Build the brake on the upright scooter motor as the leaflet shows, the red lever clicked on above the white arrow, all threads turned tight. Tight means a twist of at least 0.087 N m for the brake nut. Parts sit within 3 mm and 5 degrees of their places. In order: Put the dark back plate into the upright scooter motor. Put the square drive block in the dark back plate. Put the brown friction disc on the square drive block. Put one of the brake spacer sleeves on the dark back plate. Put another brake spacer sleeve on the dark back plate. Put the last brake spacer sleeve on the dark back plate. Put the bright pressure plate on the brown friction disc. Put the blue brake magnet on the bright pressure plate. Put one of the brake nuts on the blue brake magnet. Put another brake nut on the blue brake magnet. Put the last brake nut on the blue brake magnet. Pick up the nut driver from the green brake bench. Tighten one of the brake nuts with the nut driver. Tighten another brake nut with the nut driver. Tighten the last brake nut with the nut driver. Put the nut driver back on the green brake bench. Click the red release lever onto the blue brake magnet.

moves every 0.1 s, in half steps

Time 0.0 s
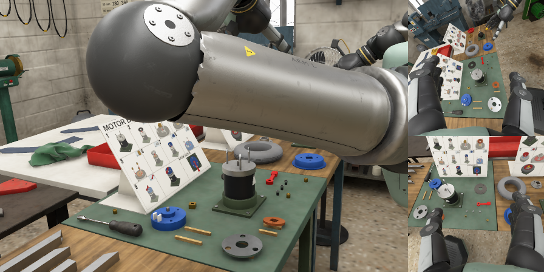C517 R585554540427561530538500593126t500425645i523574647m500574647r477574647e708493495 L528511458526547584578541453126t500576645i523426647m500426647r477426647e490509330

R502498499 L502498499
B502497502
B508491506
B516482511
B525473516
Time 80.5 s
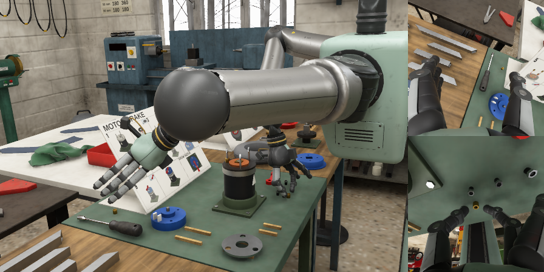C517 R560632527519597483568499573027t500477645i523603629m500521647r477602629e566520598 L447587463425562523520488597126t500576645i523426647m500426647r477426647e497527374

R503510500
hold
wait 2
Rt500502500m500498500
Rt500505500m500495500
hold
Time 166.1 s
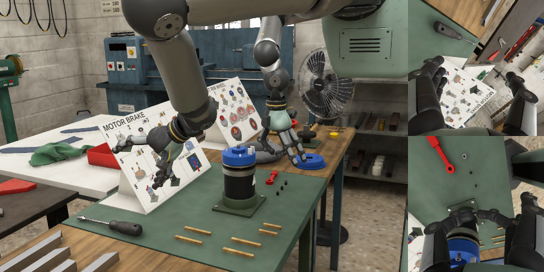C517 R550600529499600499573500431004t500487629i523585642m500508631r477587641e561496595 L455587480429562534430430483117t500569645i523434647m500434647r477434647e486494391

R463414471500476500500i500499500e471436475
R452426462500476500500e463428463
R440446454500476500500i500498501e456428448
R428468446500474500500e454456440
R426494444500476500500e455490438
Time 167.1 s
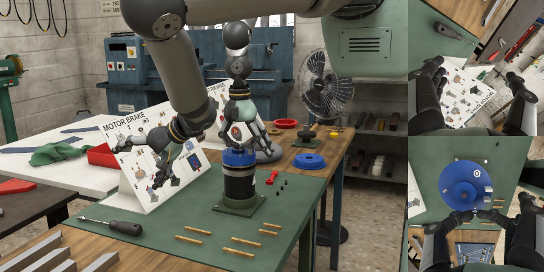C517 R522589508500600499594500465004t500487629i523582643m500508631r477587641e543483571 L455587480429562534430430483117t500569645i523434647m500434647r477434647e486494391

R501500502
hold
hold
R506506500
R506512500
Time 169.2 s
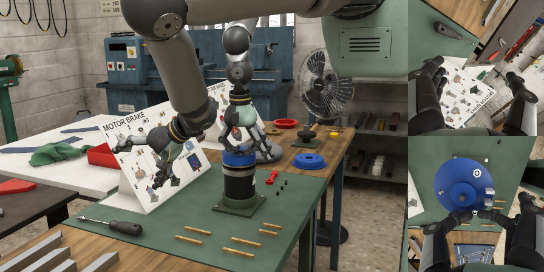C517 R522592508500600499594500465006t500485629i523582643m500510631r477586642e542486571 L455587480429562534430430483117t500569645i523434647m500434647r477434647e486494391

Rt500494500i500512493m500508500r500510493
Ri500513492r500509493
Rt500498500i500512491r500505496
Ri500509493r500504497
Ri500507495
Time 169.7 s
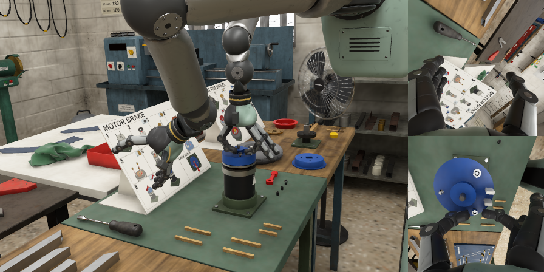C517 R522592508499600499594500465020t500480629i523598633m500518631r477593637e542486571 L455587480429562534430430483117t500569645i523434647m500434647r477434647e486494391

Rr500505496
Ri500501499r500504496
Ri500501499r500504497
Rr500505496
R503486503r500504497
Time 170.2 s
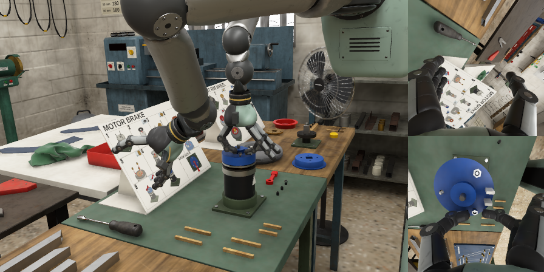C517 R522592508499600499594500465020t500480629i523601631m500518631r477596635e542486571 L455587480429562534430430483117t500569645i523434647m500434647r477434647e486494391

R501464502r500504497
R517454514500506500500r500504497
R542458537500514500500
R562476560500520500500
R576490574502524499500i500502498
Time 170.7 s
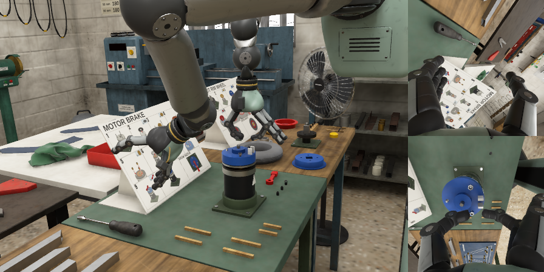C517 R530583516499600499590500457020t500480629i523601631m500518631r477602630e548480580 L455587480429562534430430483117t500569645i523434647m500434647r477434647e486494391

R578506576502524499500e555502571
R576518574500524500500e561508569
R577528571500524500500e567518569
R574538568500524500500i500503497e570530564
R569552565502524499500e569538557
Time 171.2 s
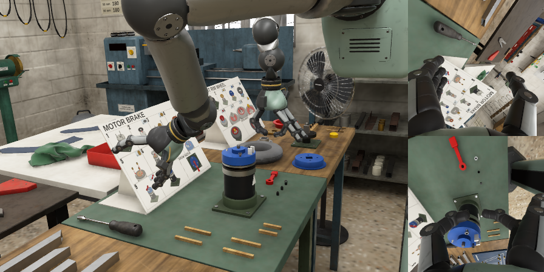C517 R549589536499600499578500437020t500480629i523601631m500518631r477603629e566484599 L455587480429562534430430483117t500569645i523434647m500434647r477434647e486494391

R562566560500526497500e567546551
R551576551500524500500
R543586542500524500500e566574531
R537592531500524500500e565586521
R524592519500522500500e543574508
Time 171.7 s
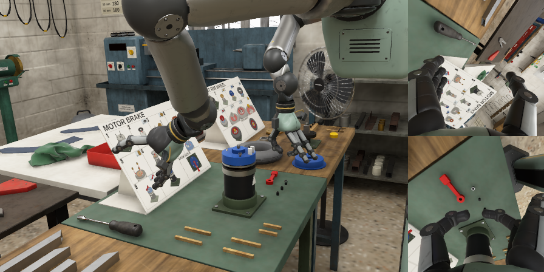C517 R562612549500600499561499421020t500480629i523601631m500518631r477603629e584502610 L455587480429562534430430483117t500569645i523434647m500434647r477434647e486494391

R515582511501520502500e520556496
R508566506501516502500
R504540502500510500500
hold
R502500499
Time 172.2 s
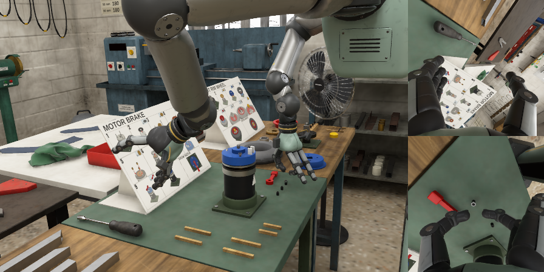C517 R564626551500600500551500414020t500480629i523601631m500518631r477603629e587511609 L455587480429562534430430483117t500569645i523434647m500434647r477434647e486494391

hold
hold
R500518503501498502500e510518499
R500536506500496500500e519534497
R501540504
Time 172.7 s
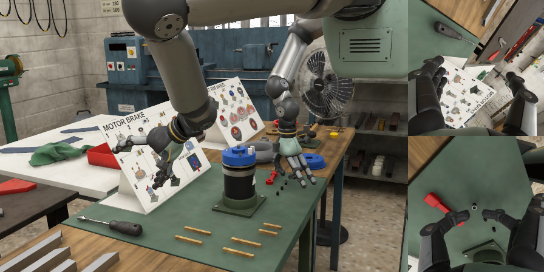C517 R564630552500600500552500415020t500480629i523601631m500518631r477603629e589515608 L455587480429562534430430483117t500569645i523434647m500434647r477434647e486494391

R501532502
R500516500
R502504499
hold
hold
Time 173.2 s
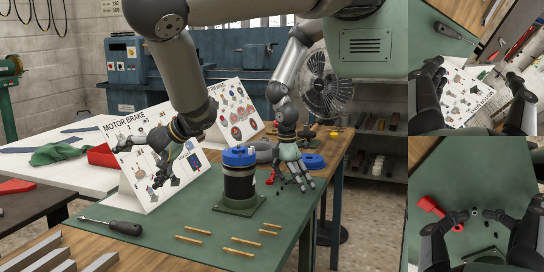C517 R564635552500600500552500415020t500480629i523601631m500518631r477603629e589518607 L455587480429562534430430483117t500569645i523434647m500434647r477434647e486494391

Rt500502500i500502498m500498500
Rt500505500m500494500
hold
Rt500505500m500494500
Rm500494500
Rt500504499m500494499
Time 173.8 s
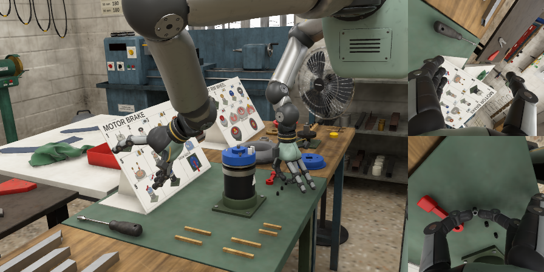C517 R564635552500600500552500415006t500486630i523600632m500510631r477603629e589518607 L455587480429562534430430483117t500569645i523434647m500434647r477434647e486494391

Rt500504499m500494499
R501500502t500500499m500498499
Rt500502498i500500499m500495497r500496504
Ri500497503m500495496r500494505
R503498500t500503498i500495504m500494497r500494505
R502488499i500496503r500494505
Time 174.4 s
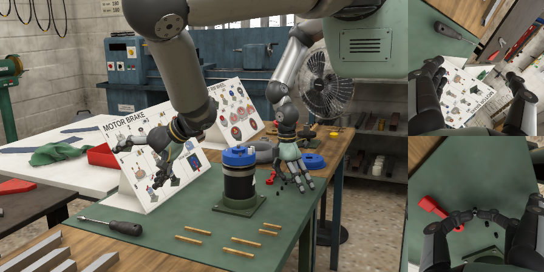C517 R564634552500600500552500415004t500486629i523595636m500508630r477597634e589518608 L455587480429562534430430483117t500569645i523434647m500434647r477434647e486494391

R502478499i500496503r500494505
R502472499501502502500i500496503r500493505
R502468499501504502500i500496503r500497502
R500454500500510500500
R499438498499518498500i500499500r500498501
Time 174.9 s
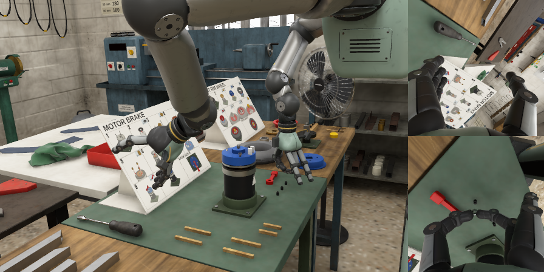C517 R563626552500600500549500413004t500486629i523591639m500508631r477591638e590514609 L456587480429562534430430483117t500569645i523434647m500434647r477434647e486494391

R493418495500528500500
R489404491500532500500i500501499r500496502e487448509
R480398488500534500500r500496502e474440504
R470402483500534500500
R461410476500534500500r500496502e446438483
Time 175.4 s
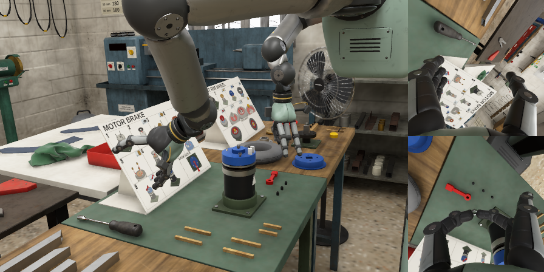C517 R558599549499600499519500402004t500486629i523587642m500508631r477586641e586500611 L456587480429562534430430483117t500569645i523434647m500434647r477434647e486494391

R450416469500534497500e429426472
R436428462500534497500e422422461 Le500500500
R426442456500534500500e422432451
R423460453500534500500e430456452
R417476452500534500500
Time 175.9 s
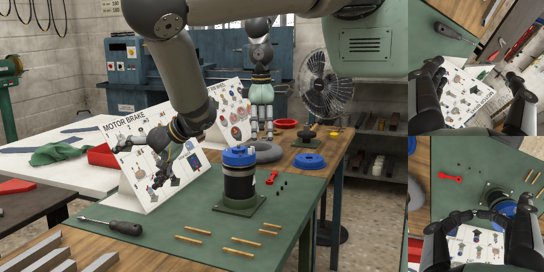C517 R541584539499600500490500401004t500486629i523587642m500508631r477583643e567482600 L455587480429562534430430483117t500569645i523434647m500434647r477434647e486494391

R412492449500534500500
R415506449498534501500e436498434
R420516452498532501500e443492436
R427524457498530501500e450508438
R446528467498524501500
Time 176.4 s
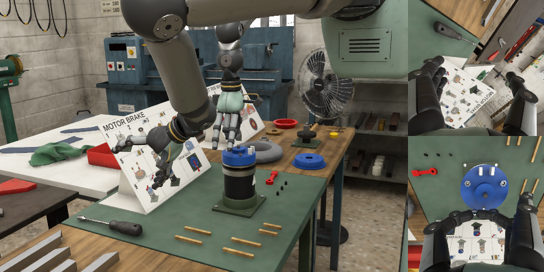C517 R516587524500600499457499410004t500486629i523587642m500508631r477583643e550482583 L455587480429562534430430483117t500569645i523434647m500434647r477434647e486494391

R468528480498518501500
R486514493
hold
hold
R504500502501500502500
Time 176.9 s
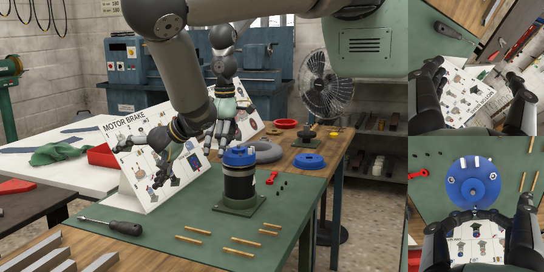C517 R513590522499600499452499412004t500486629i523587642m500508631r477583643e547485579 L456587480429562534430430483117t500569645i523434647m500434647r477434647e486494391

hold
R503498500
R503498500
R503504500
R503512497
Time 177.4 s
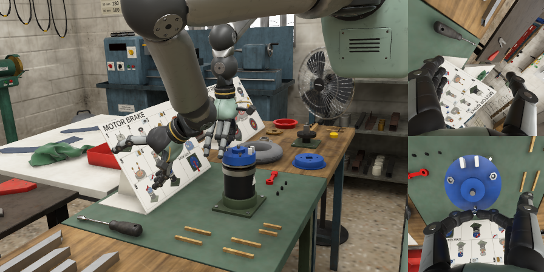C517 R513591522499600500452499412004t500486629i523587642m500508631r477583643e547486579 L455587480429562534430430483117t500569645i523434647m500434647r477434647e486494391

hold
hold
hold
hold
R504504502
R504508502
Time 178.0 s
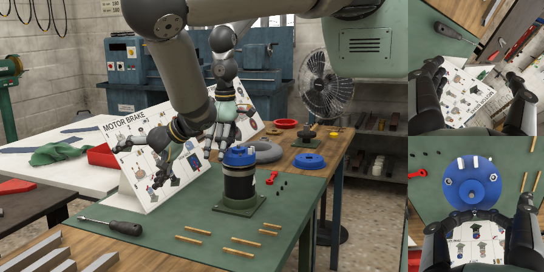C517 R513592522499600500452499412004t500486629i523587642m500508631r477583643e547487578 L455587480429562534430430483117t500569645i523434647m500434647r477434647e486494391

hold
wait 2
Li500499500m500499500r500494498
Lt500503501i500496500m500496500r500484495
Lt500506501i500494500m500494500r500473489
Lt500506500i500494500m500494500r500473486
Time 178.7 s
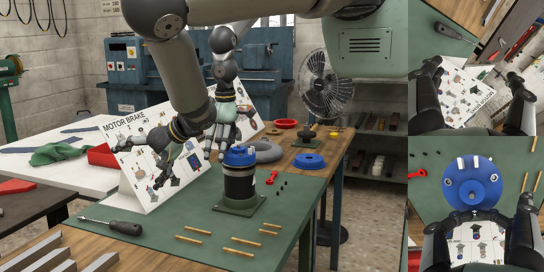C517 R513592522499600500452499412004t500486629i523587642m500508631r477583643e547487578 L455587480429562534430430483125t500572645i523429647m500430647r477418642e486494391

Lr500480487
Lr500489492
hold
hold
Rt500502499i500504498m500496498 L498508501508492491500t500498500i500502500m500502500e506518492
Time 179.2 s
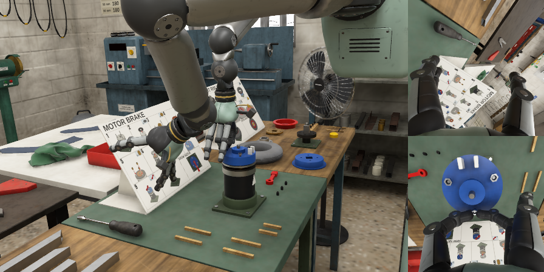C517 R513592522499600500452499412004t500486629i523587642m500508631r477583643e547487578 L455587480429562534430430483126t500576645i523426647m500426647r477397629e486494391

Rt500501499i500501499m500499499 L493518501516482481500t500494500i500505500m500506500e511530482
Rt500499500i500499500m500501500 L490528498524470472500t500491500i500508500m500508500
Ri500498501 L486534499528462465500t500490500i500510500m500510500
Rt500498500i500500501 L484538500529458463500t500490500i500510500m500510500
R503496503t500498500i500501500m500502500 L483538501529456463500t500491500i500510500m500510500
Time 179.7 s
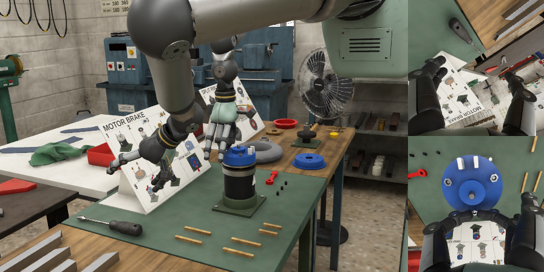C517 R513593522499600500452499412006t500485629i523587641m500509631r477583643e547488578 L452595480438573530425457449107t500564645i523438647m500439647r477397629e488502389

R503478503t500496500i500503498m500505500r500505498 L483538501527454464500t500493500i500510500m500510500
R503458503i500507495m500506500r500509494 L484538500526452465500t500494500i500510500m500511500
R507444518505496509500t500498500i500510493m500505500r500513492 L484538500524450464500t500494500i500510500m500511500e490518532
R514440538511492517500t500501500i500507495r500511492 L484538500523448465500t500493500i500510500m500511500e490518535
R520448564517490523500t500501500i500509492r500509493 L484536503520446468500t500492500i500509500m500504500e490520537
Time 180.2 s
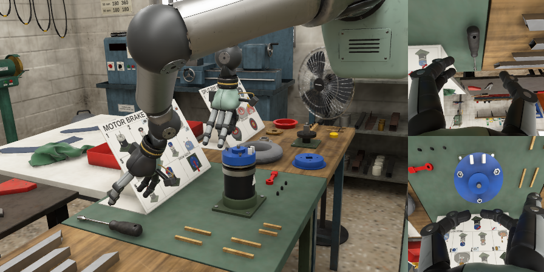C517 R514582526493600504455500411015t500482629i523595636m500515631r477597634e550480582 L447607480453585524450496413082t500554645i523453647m500455647r477397629e486507395

R526464583516488525500i500505496 L488540502517446467500t500491500i500504500m500505500
R527476593519486526500r500506495 L488538502515448469500t500491500i500503500m500503500
R526482596521486524500i500504497e555480553 L488536502512450471500t500500499i500503500
R527488593521488524500i500504496r500504496e557484549 L493528501509460479500t500491499i500511498m500510499r500502502
R527494593522488526500r500502498e562498552 L497520500505472488500t500500499i500501500m500501500r500500499
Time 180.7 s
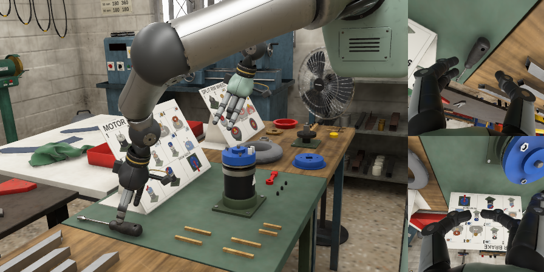C517 R519575551468593518465506406015t500483629i523600632m500515631r477601631e565472597 L443618480468593517496516401067t500546645i523462647m500461647r477398630e485514404

R528500592522488526500i500504496e567510551 L500508497502486493500t500497500i500498500m500498500
R527504593524490525500i500504496 Lt500499500r500498498
R525512591522490523500i500504496e598550563 Lt500498500m500498500r500498498
R525518589522488523500e635568569
R522520566518492519500e620558548 L503498503r500496496
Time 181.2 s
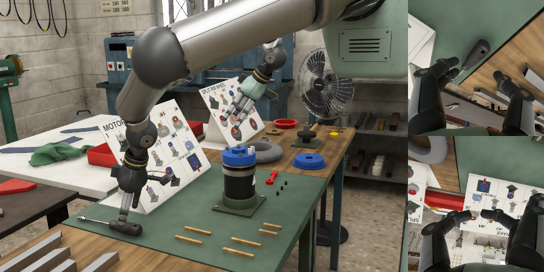C517 R524577574448580530472518406015t500483629i523599633m500515631r477602630e591481613 L443619480470594516503517402066t500543645i523460647m500460647r477401632e485515405

R515518542513496512500 Lr500496496
R509518529511496509500i500504496
R507520523511496509500e577534513
R505520522509496511500e567532508
R506524516508496509500i500504496e539528503
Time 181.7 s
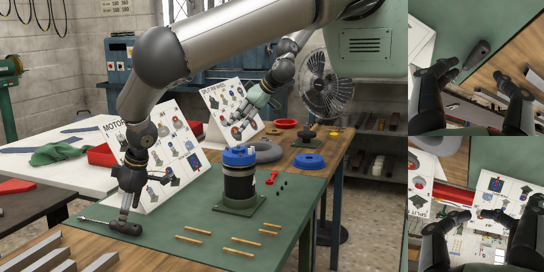C517 R527583586438569537474527407015t500483629i523598633m500515631r477602630e612491619 L443619480470594515503517401065t500543645i523460647m500460647r477401632e485515405

R503524513508496509500e509526498
R501516507505496506500e493514498
Ri500504496e494506500
hold
hold
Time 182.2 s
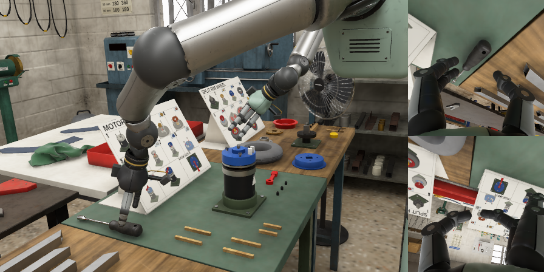C517 R527587588435565539474529408015t500483629i523598633m500515631r477602630e613494619 L443619480470594515502517401065t500543645i523460647m500460647r477401632e485515405

Ri500506494
hold
R503500497i500504496 L502498499
R505500496i500504496 L500498497
hold
Ri500504496
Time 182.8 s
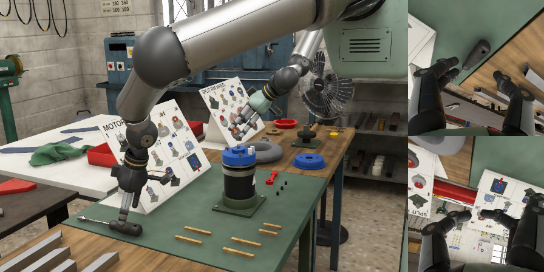C517 R527587588434565539474529408015t500483629i523598633m500515631r477602630e613494618 L443619480470594515502517401065t500543645i523460647m500460647r477401632e485515405

hold
hold
L505516503500502500500
Ri500504496 L508534506500504500500
L508538504500504500500
L504534499
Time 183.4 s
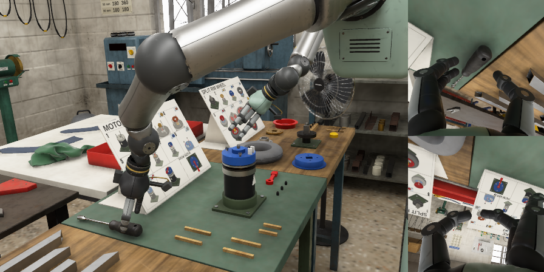C517 R527587588434565539474529408015t500483629i523598633m500515631r477602630e613494618 L444624481470594516501517401065t500543645i523460647m500460647r477401632e486518407

L503530500501502502500
Ri500504496 L502526499
hold
L502502499
hold
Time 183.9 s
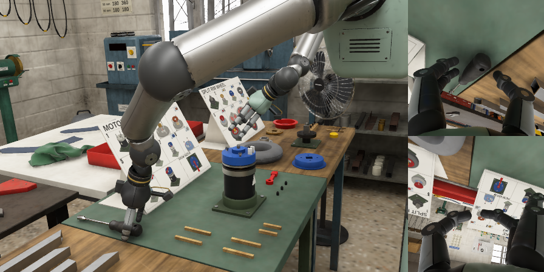C517 R527587588434565539474529408015t500483629i523598633m500515631r477602630e613494618 L444630481470594517499517401065t500543645i523460647m500460647r477401632e486521408

Ri500504496
hold
L497502500
L496506501
Ri500504496 L497506500
hold
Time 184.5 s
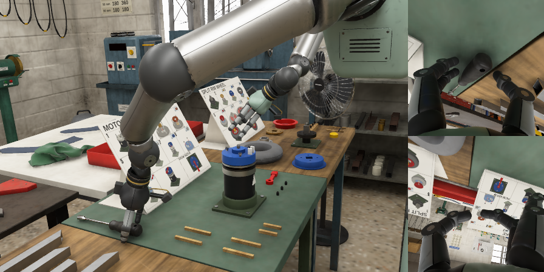C517 R527587588434565539474529408015t500483629i523597634m500515631r477602630e613494618 L443631481470594516500517401065t500542645i523460647m500460647r477401632e486521409

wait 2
Ri500504497
Li500512500m500493500
Lt500486500i500511501
Ri500504496 Lt500481501i500511501m500494500
Lt500483500i500510500
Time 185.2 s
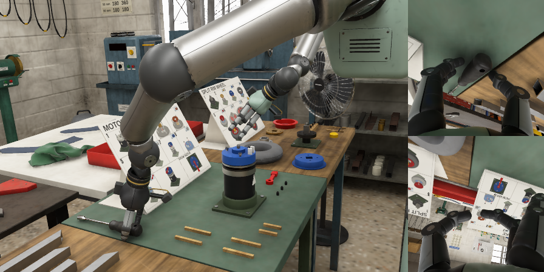C517 R527587588434565539474529408015t500483629i523600632m500515631r477602630e613494618 L443632481470594516499517401059t500530645i523471648m500453647r477401632e486521409

Ri500504497 Li500511500
Ri500502498 Li500511499
Ri500503497
Li500507499
Lt500496500i500508498
Lt500492499i500509497
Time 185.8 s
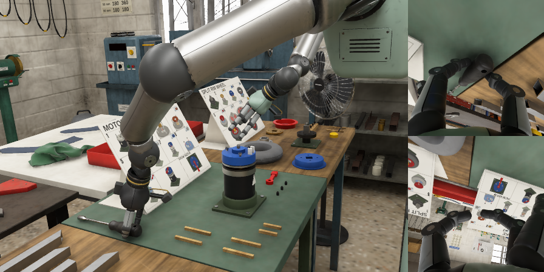C517 R527587588434565539474529408015t500483629i523602629m500515631r477602630e613494618 L443631481470594517499517402054t500524645i523483647m500453647r477401632e486521409

Lt500490499i500510497
hold
Li500511496
L501484502501500502500i500512495
L498462501504500507500
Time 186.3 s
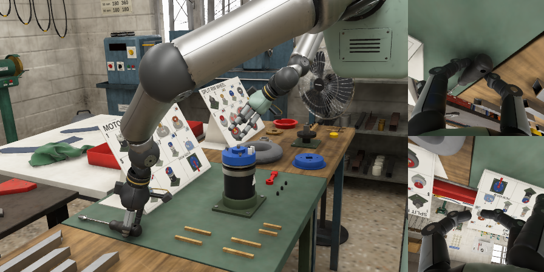C517 R527587588434565539474529408015t500483629i523603629m500515631r477602630e613494618 L443630481470594517500518402051t500522646i523482647m500453647r477401632e486521409

L493438504506500513500e497472471
R503498497 L487422506510500518500e497464466
L478414511511500519500
L470418515511500519500
L464424520511500519500
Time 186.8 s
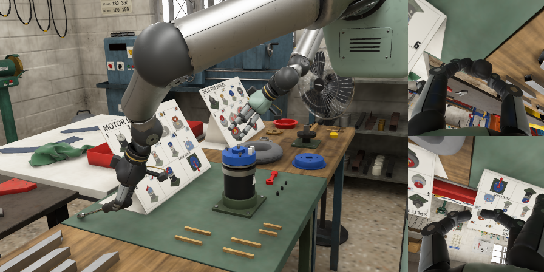C517 R527587588434565539474529408015t500483629i523603629m500515631r477602630e612494618 L438610484455586524496525403052t500522646i523483647m500453647r477401632e486513400

L458428522511500519500
L460436524510500518500
L466452519507500515500
L479472512505500509500
L491486505
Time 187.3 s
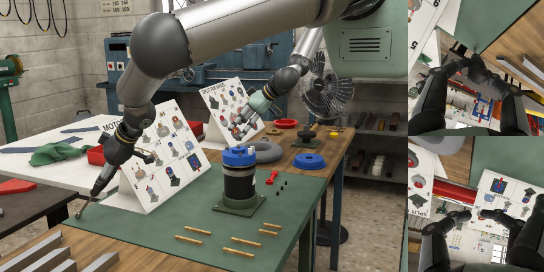C517 R527587588434565539474529408015t500483629i523603629m500515631r477602630e612494618 L428597489445578530492531405052t500522646i523484646m500453647r477401632e486510398

hold
L502498499501500502500
hold
hold
Lt500497499i500499500m500503500r500496497
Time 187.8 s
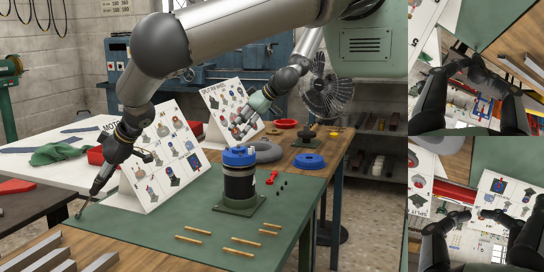C517 R527587588434565539474529408015t500483629i523603629m500515631r477602630e612494618 L427596490444577531492532406052t500522646i523483646m500453647r477401632e486510398

Lm500505500
hold
Li500501500m500505500
Li500501500m500505500
Lm500505500
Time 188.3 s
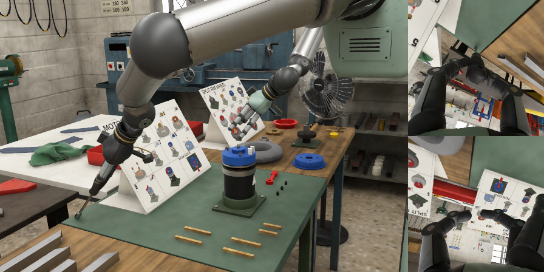C517 R527587588434565539474529408015t500483629i523603629m500515631r477602630e612494618 L427596490444577531492532406044t500522646i523480647m500460647r477397629e486510398

Lm500505500
Lm500505500
Lm500505500
Lm500505500
Lm500505500
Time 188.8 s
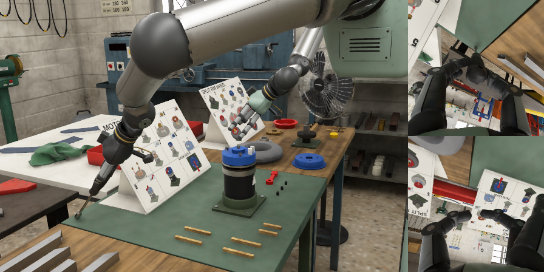C517 R527587588434565539474529408015t500483629i523603629m500515631r477602630e612494618 L427596490444577531492532406037t500522646i523480647m500467647r477397629e486510398

Lm500505500
Lm500505500
Lm500505500
Lm500505500
Lm500506500
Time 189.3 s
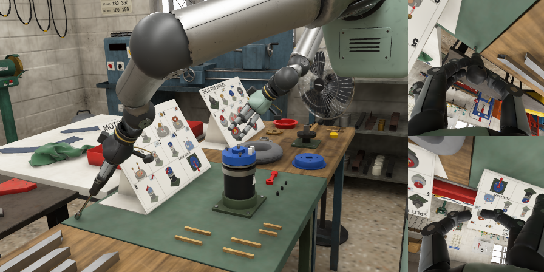C517 R527587588434565539474529408015t500483629i523603629m500515631r477602630e612494618 L427596490444577531492532406030t500522646i523480647m500474647r477397629e486510398

Lm500505500
Lm500506500
Lm500506500
Lt500496499m500501500
Lt500486495i500510497m500508497r500503502
Lt500476489i500518493m500516493r500506505
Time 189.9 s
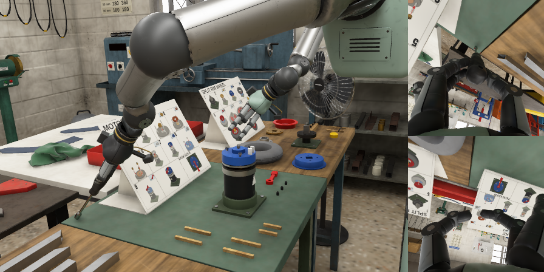C517 R527587588434565539474529408015t500483629i523603629m500515631r477602630e612494618 L427596490444577531492532406025t500521646i523480647m500478647r477397629e486510398

Lt500470485i500523490m500522491r500506505
Lr500506505
Lt500473486i500523490r500506505
Lr500507505
Lr500507504
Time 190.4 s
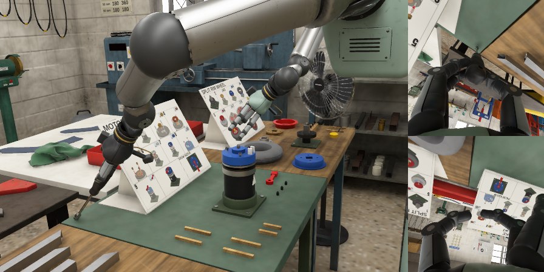C517 R527587588434565539474529408015t500483629i523603629m500515631r477602630e612494618 L427596490444577531492532406020t500518644i523482646m500480646r477407637e486510398

Lt500474487r500506504
Lr500507504
L502486499r500507504e495490504
L502466499e494480502
L503442500500498497500
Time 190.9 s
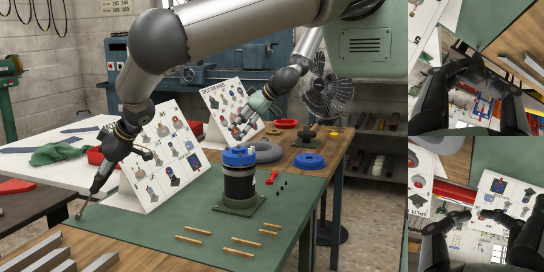C517 R527587588434565539474529408015t500483629i523603629m500515631r477602630e613494618 L427594490444577531492532406020t500518644i523482646m500480646r477417643e486507397

L506428500499494493500r500503501
L514414504500492487500
L523404509501488483500
L536402514502486480500r500502501e483454530
L550404518500486479500
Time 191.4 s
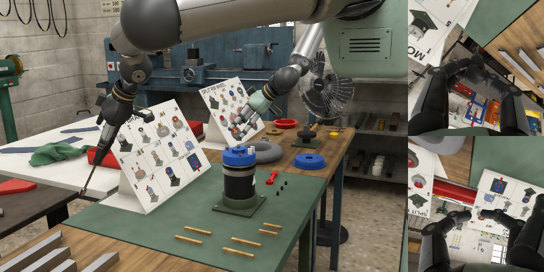C517 R527587588434565539474529408015t500483629i523603629m500515631r477602630e612494618 L432571491451583527504533406020t500518644i523482646m500480646r477421645e483498399

L562410523499484477500
Re500502500 L573420527499484477500e483438554
L580428529499484480500e487414553
L587436531499484480500e493408556
L591444533497484479500e499410561
